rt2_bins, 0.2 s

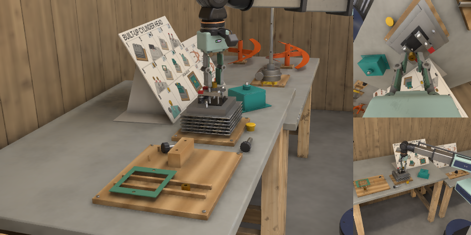R 564 550 129, 0 0 -100, 65 76 0, 25. Base. Camera 205 1755 446, 35 -88 -32, -94 -35 -4

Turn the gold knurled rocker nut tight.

0 128 128 128 128 128 211 189 128 128 128
